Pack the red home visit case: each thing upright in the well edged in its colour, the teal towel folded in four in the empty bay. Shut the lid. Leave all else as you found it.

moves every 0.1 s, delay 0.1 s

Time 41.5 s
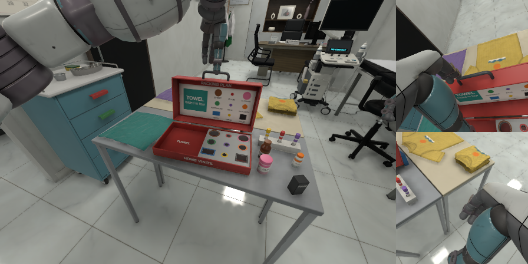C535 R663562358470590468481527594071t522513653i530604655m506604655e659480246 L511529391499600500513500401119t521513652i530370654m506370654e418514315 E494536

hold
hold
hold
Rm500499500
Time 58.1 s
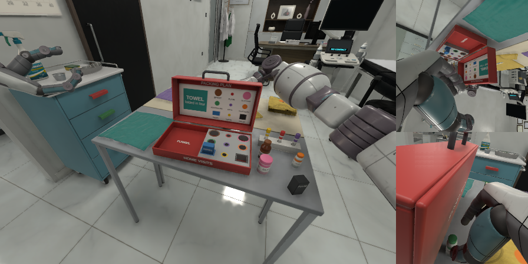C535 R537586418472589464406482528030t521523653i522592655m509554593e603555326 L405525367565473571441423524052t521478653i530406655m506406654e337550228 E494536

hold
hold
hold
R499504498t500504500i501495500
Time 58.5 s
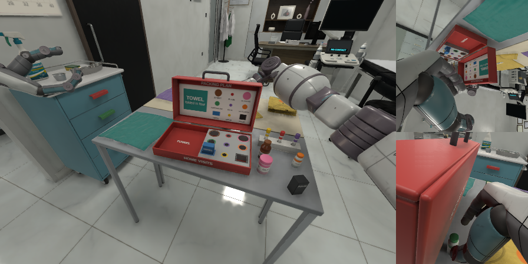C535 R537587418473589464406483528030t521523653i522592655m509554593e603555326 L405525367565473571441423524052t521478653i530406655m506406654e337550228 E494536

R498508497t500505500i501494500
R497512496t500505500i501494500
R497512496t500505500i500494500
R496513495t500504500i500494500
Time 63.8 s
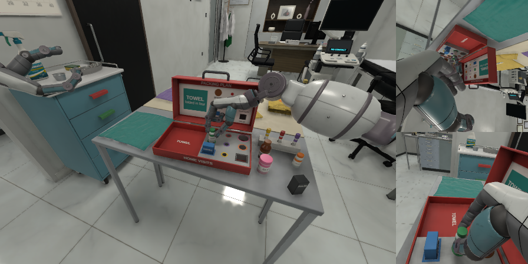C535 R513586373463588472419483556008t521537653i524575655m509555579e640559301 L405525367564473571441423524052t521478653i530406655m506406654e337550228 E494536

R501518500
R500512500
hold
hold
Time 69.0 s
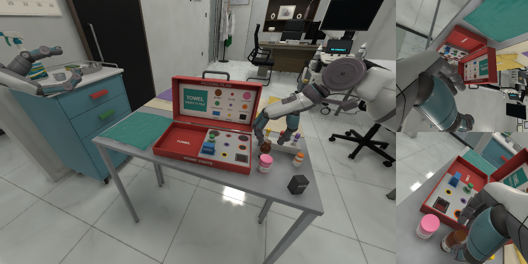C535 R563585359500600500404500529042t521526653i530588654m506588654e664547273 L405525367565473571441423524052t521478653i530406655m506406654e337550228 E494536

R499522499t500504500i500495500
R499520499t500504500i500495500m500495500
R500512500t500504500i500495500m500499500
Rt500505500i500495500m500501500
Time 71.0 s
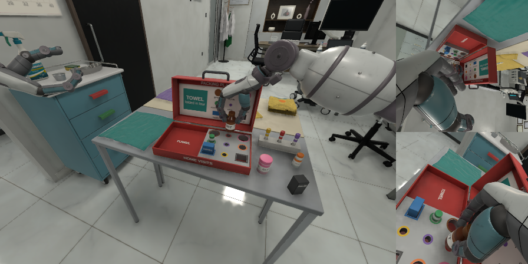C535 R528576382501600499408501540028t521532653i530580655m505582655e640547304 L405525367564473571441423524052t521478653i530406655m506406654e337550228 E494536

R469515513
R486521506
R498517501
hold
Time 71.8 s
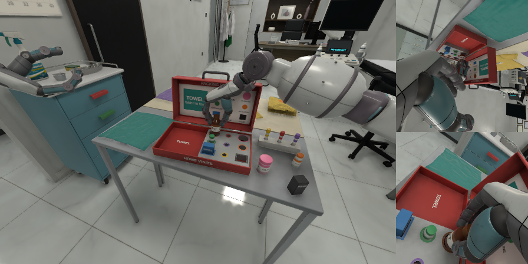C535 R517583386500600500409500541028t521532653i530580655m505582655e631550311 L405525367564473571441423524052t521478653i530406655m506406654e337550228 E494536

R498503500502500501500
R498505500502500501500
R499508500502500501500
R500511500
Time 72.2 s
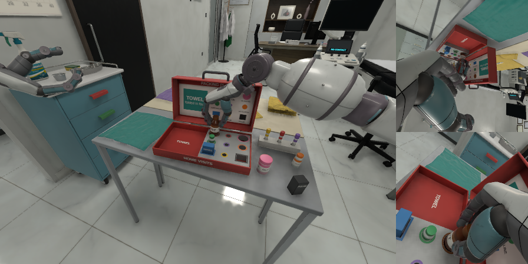C535 R516584386499600502409498541028t521532653i530580655m505582655e631551311 L405525367565473571441423524052t521478653i530406655m506406654e337550228 E494536

R500514500
R500515500
R500515500
R500510500
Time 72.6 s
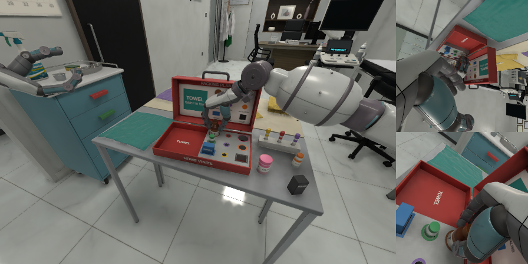C535 R516590386498600503409497541028t521532653i530580655m505582655e632554310 L405525367565473571441423524052t521478653i530406655m506406654e337550228 E494536

R500503500
hold
hold
R500500500t500506499i500496499m500498499
R500501500t499500500i500499500m500499500
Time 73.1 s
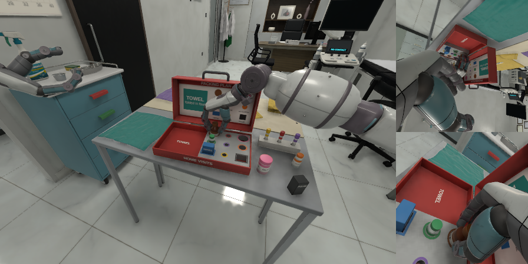C535 R516592386498600503409497541028t521532653i530580655m505582655e632555310 L405525367565473571441423524052t521478653i530406655m506406654e337550228 E494536

Rt500499500i500501500m500501500
Ri500501500m500501500
Rt501499500i500501500m500501500
R500499500i500502500m500502500
R500487500t500495500i500506500m500506500e500491502
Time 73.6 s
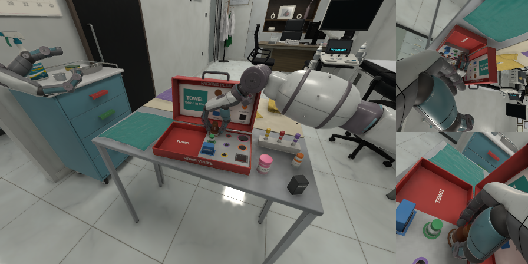C535 R516592386498600503409497541032t521530653i530582655m505583655e632555310 L405525367565473571441423524052t521478653i530406655m506406654e337550228 E494536

R501474499t500492500i500510500m500509500e501485502
R505462496500503500500t500491500i500511500m500510500
R510460491499506500500t500494500
R518466485499512500500t500498500
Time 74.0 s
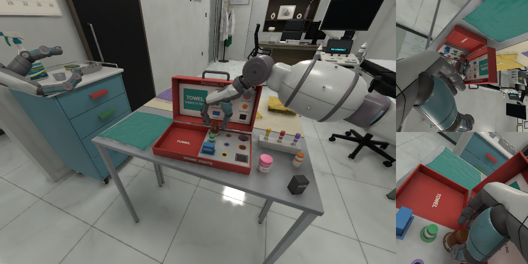C535 R517583385498600503409497542048t521523653i530591655m505592655e633550310 L405525367565473571441423524052t521478653i530406655m506406654e337550228 E494536

R526476479499516500500
R531485475499519500500
R533490472499520500500e533489467
R534499469499520500500e533491464
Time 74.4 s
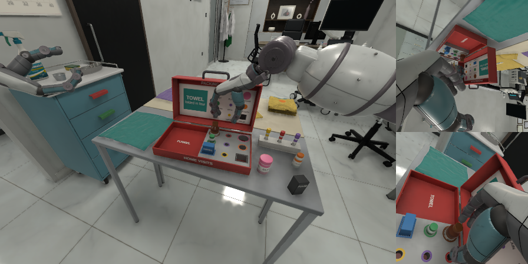C535 R526572378499600502420498560053t521521653i530595655m505595655e642545303 L405525367565473571441423524052t521478653i530406655m506406654e337550228 E494536

R535507467499520500500e531495462
R536515465499520500500e529499460
R535517463499520500500e528497458
R533516461499520499500
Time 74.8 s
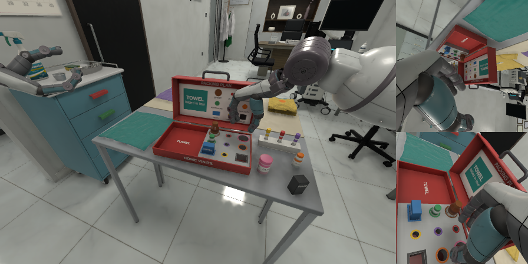C535 R540574366499600502440498580053t521521653i530595655m505595655e655543287 L405525367565473571441423524052t521478653i530406655m506406654e337550228 E494536

R528511462499520499500
R524507463499519500500
R520507466498518500500
R514512474498513500500
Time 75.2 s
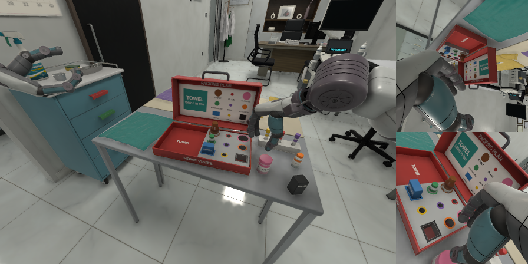C535 R553579351499600501464499593053t521521653i530595655m505595655e665542272 L405525367565473571441423524052t521478653i530406655m506406654e337550228 E494536

R508518485499508499500
R503515494
hold
hold
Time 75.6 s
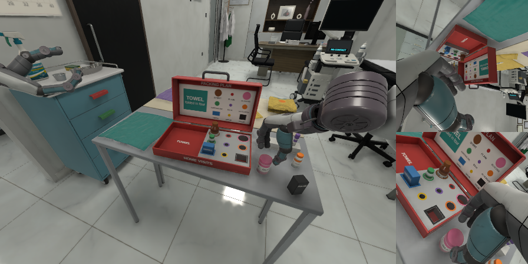C535 R557585343500600500477500597053t521521653i530595655m505595655e668542266 L405525367565473571441423524052t521478653i530406655m506406654e337550228 E494536

hold
hold
R500509500t500505500i500495500m501495500
R499517500t500506500i500494500m501494500
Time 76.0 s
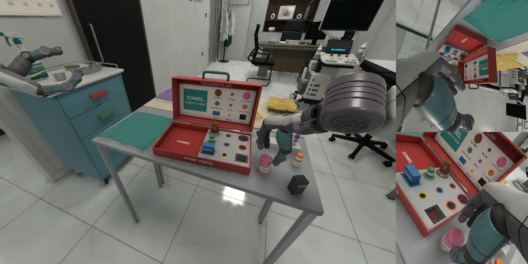C535 R557585343500600500477500597053t521521653i530595655m505595655e668542266 L405525367565473571441423524052t521478653i530406655m506406654e337550228 E494536

R499522500t500506500i500494500m500494500
R499520500t500505500i500494500m500494500
R500513500t500504500i500497500m500494500
Rt500504500i500499500m500494500
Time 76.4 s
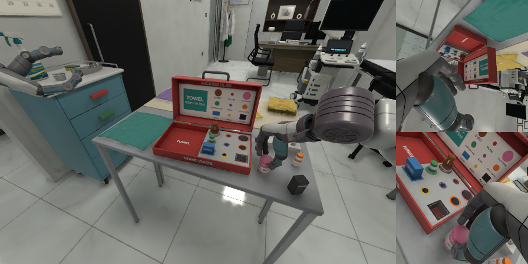C535 R557591343500600500477500597041t521527653i530589655m506589655e667544266 L405525367565473571441423524052t521478653i530406655m506406654e337550228 E494536

Rt500499500m500494500
Rt500502499i500496499m500498499
Rt500506499i500494499
R500498500t500509499i500494499
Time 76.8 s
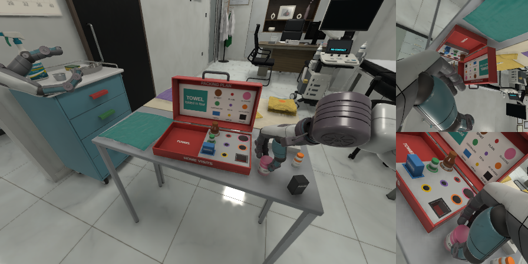C535 R557593343500600500477500597037t522528653i530586655m506583656e668545266 L405525367565473571441423524052t521478653i530406655m506406654e337550228 E494536

R500488503500498500500t500508499m500498499
R501479507500495500500t500505499i500497499
R504477518500490500500i500496499
R506481526500484500500e498493503
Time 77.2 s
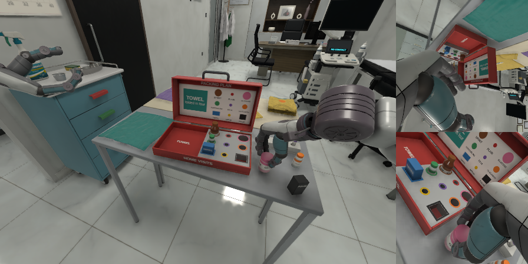C535 R557589344500600500474500597034t521530653i530584655m506584655e668544266 L405525367564473571441423524052t521478653i530406655m506406654e337550228 E494536

R506483533500481500500t501506499e498494506
R504484534500480500500t501507499
R499486534500480500500i500496499m500497499
R493487533500480501500
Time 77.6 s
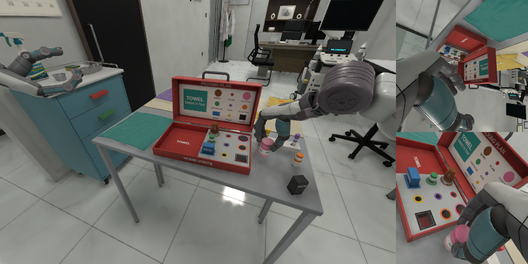C535 R559582356501600500452500587034t521529653i530584654m506584655e666542269 L405525367564473572441423524052t521478653i530406655m506406654e337550228 E494536

R486489533500480501500
R481490533500481500500
R478493533501481500500e477502538
R478498531501482500500e477502535
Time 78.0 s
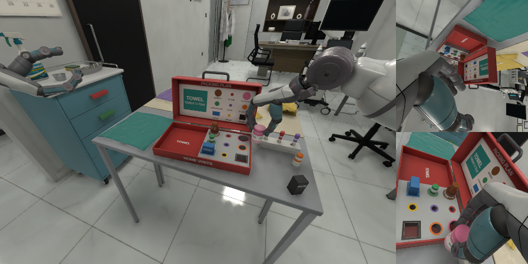C535 R553578369500600499429500571034t522530653i530584654m505584655e659544281 L405525367564473572441423524052t521478653i530406655m506406654e337550228 E494536

R485510521501488500500e484506522
R492518510501494500500e492506510
R499517502e499504501
Rt500505499i500497500m501498500e500502500
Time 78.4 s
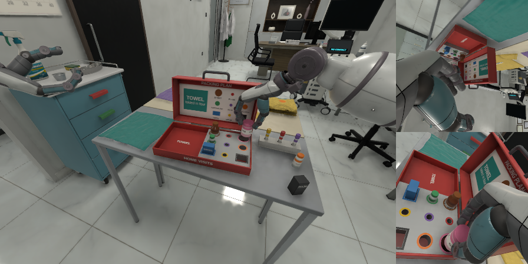C535 R547580378500600500418500557034t522530653i530584654m505584655e653545290 L405525367564473572441423524052t521478653i530406655m506406654e337550228 E494536

hold
R500500500500500500500
hold
hold
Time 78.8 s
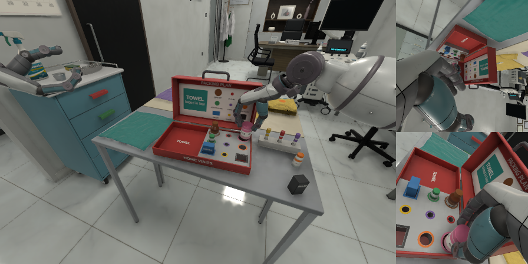C535 R547582378500600500417500556034t522530653i530584655m506584655e653545290 L405525367564473571441423524052t521478653i530406655m506406654e337550228 E494536

R499504501499500501500
R497508502499500502500
R497513502499500502500
R499515501
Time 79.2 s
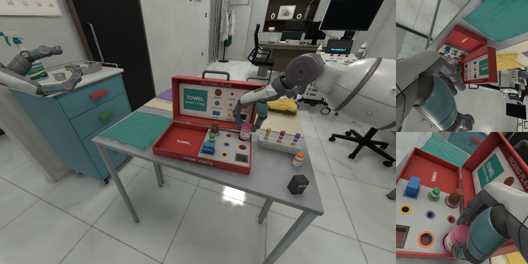C535 R546583379499600499417499556034t522529653i530584655m506584655e652546291 L405525367564473571441423524052t521478653i530406655m506406654e337550228 E494536

R500518500
R500517500
R500511500
R500505500
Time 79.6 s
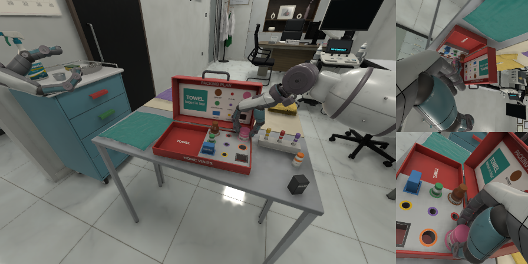C535 R546590379498600499417499556034t522529653i530584655m506584655e653549290 L405525367565473571441423524052t521478653i530406655m506406654e337550228 E494536

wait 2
R500501500t500503500i500498500m500499500
R500502500t501500500i500499500m500499500
Rt500499500i500501500m500501500
hold
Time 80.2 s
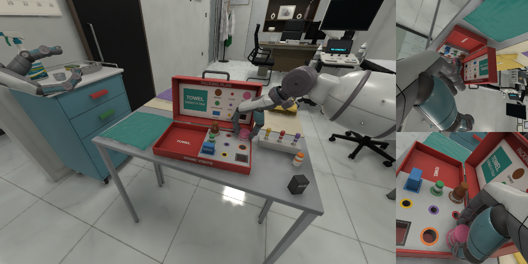C535 R546591379498600499417499556035t522529653i530584655m506584655e653549290 L405525367565473571441423524052t521478653i530406655m506406654e337550228 E494536

Rt500499500i500502500m500502500
R500498500t500499500i500502500m500502500
R501487500t500495500i500505500m500505500
R502475497500501500500t500496500i500505500m500506500
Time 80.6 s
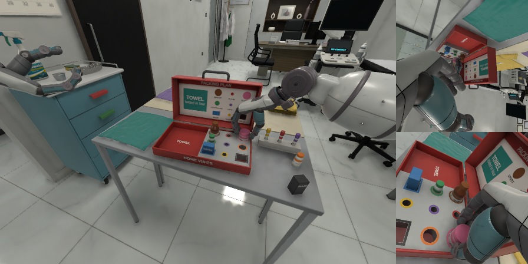C535 R546591379498600499417499556038t522528653i530586655m506586655e653549290 L405525367565473571441423524052t521478653i530406655m506406654e337550228 E494536

R510469485499507502500t500498500m500504499
R519471470497513503500e523484468
R527474460497517505500
R529477456497518505500
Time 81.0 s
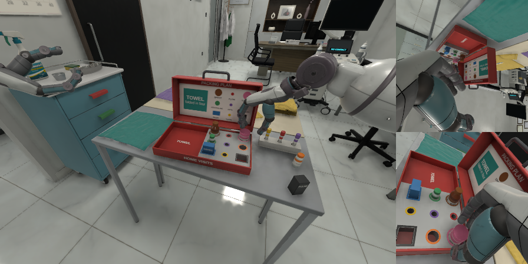C535 R551580371495600497425498566046t521525653i530591655m506591655e657546284 L405525367565473571441423524052t521478653i530406655m506406654e337550228 E494536

R529484455496518505500
R528488455496518505500
R528495454496519505500
R528501454496519505500
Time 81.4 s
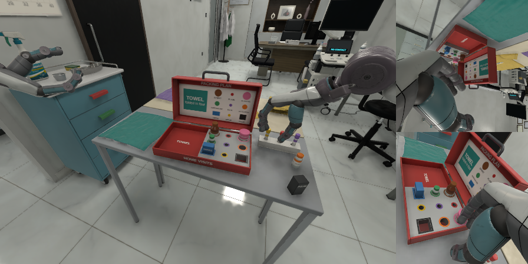C535 R563573354487599496444496583046t521525653i530591655m506591654e669541263 L405525367565473571441423524052t521478653i530406655m506406654e337550228 E494536

R528507453496519505500
R527513454496518505500
R526517454496518505500e509489432
R524518458496517504500e505489436
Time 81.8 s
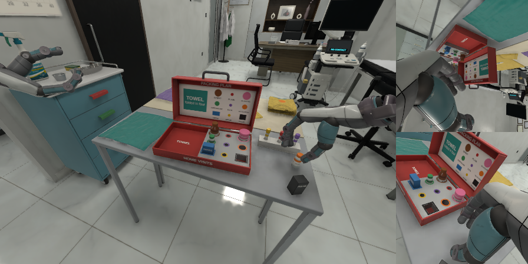C535 R574577335479598495468498595046t521525653i530591655m506591654e677535237 L405525367565473571441423524052t521478653i530406655m506406654e337550228 E494536

R515520470498512503500e501491455
R506522483498506501500e500493478
R500516494e501499493
R499507499499500500500
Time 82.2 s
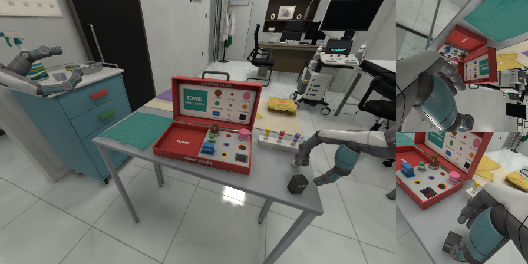C535 R579584325475597496483500599046t521525653i530591655m506591654e678531218 L405525367565473571441423524052t521478653i530406655m506406654e337550228 E494536

hold
hold
hold
R499505500500502500500t500505500i500495500m500497500
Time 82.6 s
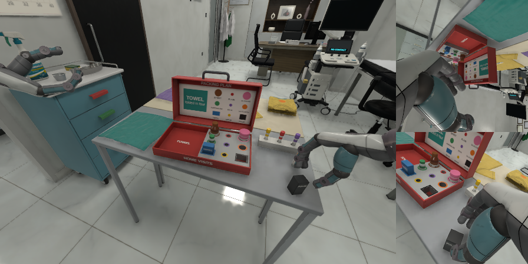C535 R579585324475597495483500598046t521525653i530591655m506591654e678532217 L405525367565473571441423524052t521478653i530406655m506406654e337550228 E494536

R497510500500504500500t500506500i500493500m500495500
R495515499t500506500
R495516499500502500500t500505500i500493500m500495500
R496516499t500504500i500493500m500495500
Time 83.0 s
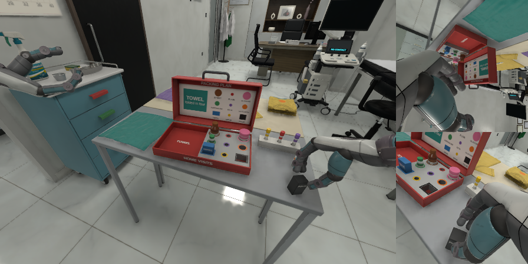C535 R578589324474597496486500599035t522530653i530584655m506587654e678532218 L405525367564473571441423524052t521478653i530406655m506406654e337550228 E494536

R497513500t500504500i500493500m500495500
R498508500t500504500i500500499m500495500
Rt500499500m500495500
Rt500502499i499496499m499500500
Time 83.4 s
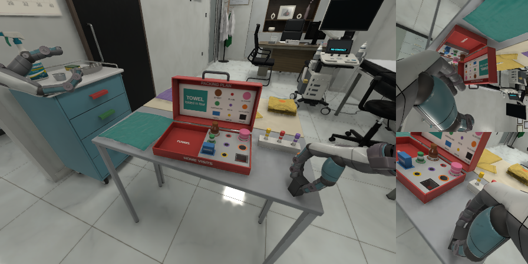C535 R577594324474597496487500599027t522533654i530580655m506581655e678532220 L405525367565473571441423524052t521478653i530406655m506406654e337550228 E494536

R499499500t500505498i499493499m500500499
R497490502500501500500t500509498i500492499m500500499
R491480506500503500500m500498499
R478476516500506500500
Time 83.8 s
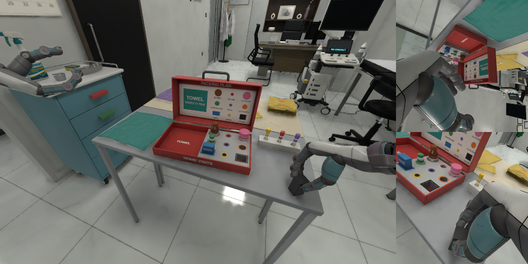C535 R576592324474597497488500599026t521533653i530578655m506581654e678532220 L405525367565473571441423524052t521478653i530406655m506406654e337550228 E494536

R466480525500510500500
R458484532500512500500
R456484533500513500500
R455484532500513500500e477515585
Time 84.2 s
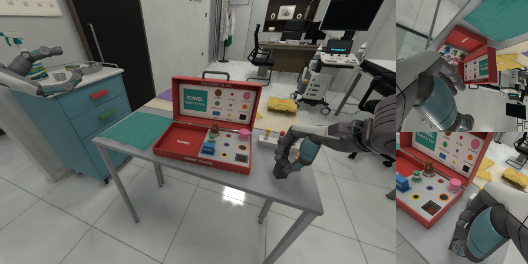C535 R562584334474597500502500600025t521534653i530578655m506581654e676537241 L405525367564473572441423524052t521478653i530406655m506406654e337550228 E494536

R455484531500513500500
R457487531501513499500
R460494529501512499500
R472507521501508500500
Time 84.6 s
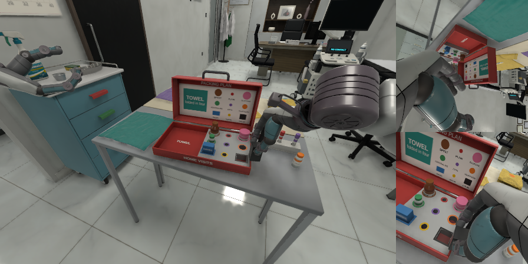C535 R545578346475597505519500598025t521534653i530578655m506581654e664542274 L405525367564473572441423524052t521478653i530406655m506406654e337550228 E494536

R486517510500504500500
R497515502
Rt502507499m500499500
hold
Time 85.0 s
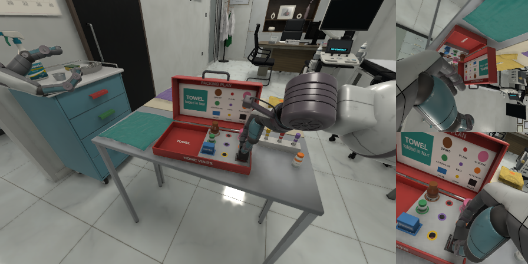C535 R539582350475597506525500597025t521534653i530578655m506581654e656546286 L405525367565473571441423524052t521478653i530406655m506406654e337550228 E494536

hold
hold
R501501500500501500500
R501501500501503500500
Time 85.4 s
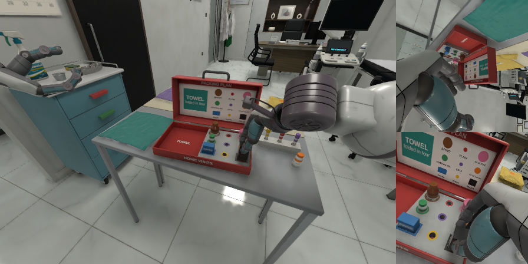C535 R539582350475597506525500597026t522533653i530578655m506581654e656546285 L405525367564473571441423524052t521478653i530406655m506406654e337550228 E494536

R501501501501504500500
R500501501500504500500
R500501501500503501500
R500502501500503501500e498498502
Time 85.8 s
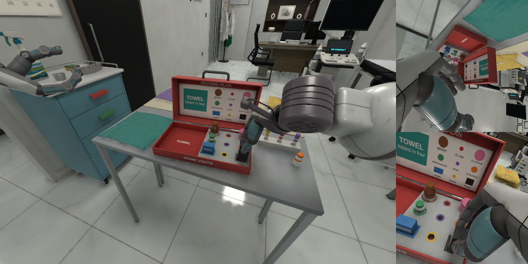C535 R539583350475596508530500595026t522533653i530578655m506581654e656546286 L405525367564473571441423524052t521478653i530406655m506406654e337550228 E494536

R501503501501503500500
R501504501501503500500
R500510500500502500500
R500514500
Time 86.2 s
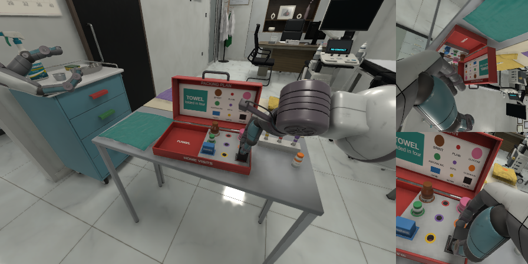C535 R540584351475596510533499594026t522533653i530578655m506581654e655547287 L405525367565473571441423524052t521478653i530406655m506406654e337550228 E494536

R500517500
R500516500
R500511500
hold
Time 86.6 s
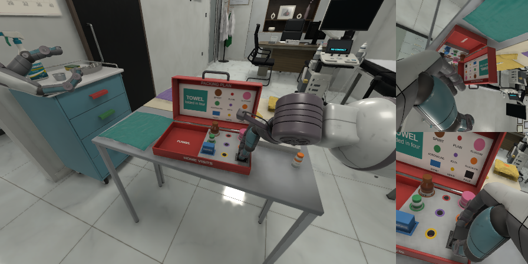C535 R539591351475596510534499594026t522533653i530578655m506581654e655549287 L405525367565473571441423524052t521478653i530406655m506406654e337550228 E494536

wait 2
R500501500t501504499i500497499
Rt501500500i500499500m500499500
R500501500t500499500i500501500m500501500
Ri500501500
Rt500499500i500501500m500502500
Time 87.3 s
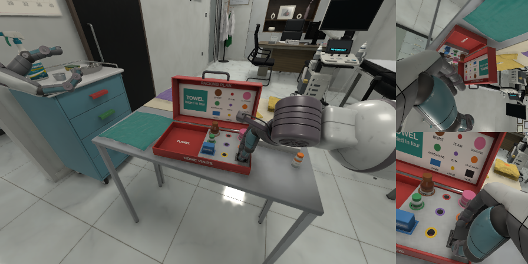C535 R540592351475596510534499594028t522532653i531579655m506582654e655550287 L405525367565473571441423524052t521478653i530406655m506406654e337550228 E494536

R500499500t500499500i500502500m500502500
R503490499t500495500i500504500m500504500
R507479499t500496500
R517472504499500498500t500498500i500505500e508484491
R526471511498499496500t500501500e508482489
